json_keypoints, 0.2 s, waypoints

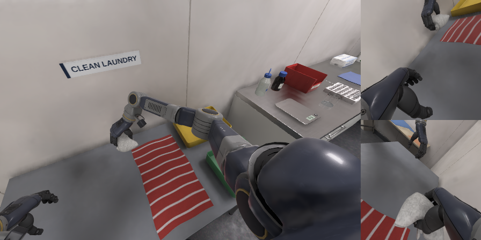R 601 -40 138, 0 2 -100, 5 100 2, 27, tips 16 24 124, 21 66 125, 4 66 125, -12 61 121, -28 62 110. L 447 270 137, 0 -1 -100, -91 42 0, 74, tips 15 -2 124, 21 -91 126, 4 -91 125, -13 -92 122, -27 -90 109. Base. Head -32 44. Camera 103 -43 706, 60 -38 -70, -53 -85 0
{"right": {"points": [600.8, -43.2, 257.8, 599.8, -63.6, 137.3, 602.1, -16.9, 138.4], "thumb": [15.5, 24.2, 124.3], "index": [20.7, 66.3, 124.9], "middle": [4.3, 65.7, 124.9], "ring": [-12.1, 60.7, 121.3], "little": [-27.9, 62.4, 109.5]}, "left": {"points": [447.7, 271.0, 256.9, 404.9, 290.1, 136.8, 490.0, 250.4, 136.9], "thumb": [15.3, -2.3, 124.5], "index": [21.5, -91.0, 125.6], "middle": [3.9, -91.4, 125.2], "ring": [-12.7, -91.9, 121.8], "little": [-26.9, -90.0, 108.8]}, "base": [0.0, 0.0, 0.000], "head": [-0.563, 0.774]}

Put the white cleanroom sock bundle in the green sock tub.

{"right": {"points": [601.2, -42.9, 257.7, 600.1, -62.8, 137.1, 602.3, -17.2, 138.2], "thumb": [15.5, 25.0, 124.2], "index": [20.7, 66.6, 125.4], "middle": [4.2, 66.2, 124.4], "ring": [-12.1, 60.1, 121.1], "little": [-27.8, 62.2, 109.5]}, "left": {"points": [448.1, 271.2, 256.6, 405.1, 290.4, 136.6, 490.6, 250.4, 136.7], "thumb": [15.5, -2.0, 124.5], "index": [21.4, -90.3, 125.5], "middle": [3.9, -91.6, 125.2], "ring": [-12.6, -92.1, 121.7], "little": [-27.6, -93.2, 107.6]}, "base": [0.1, -8.6, -0.003]}
